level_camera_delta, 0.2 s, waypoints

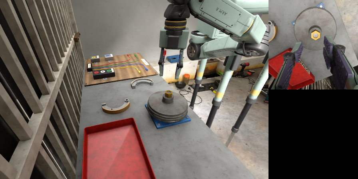R 123 234 463, 0 100 0, 96 0 -26, 44. Base. Camera 427, -2 55 83, 100 3 0

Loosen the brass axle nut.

R503526499500500500494 B500500500
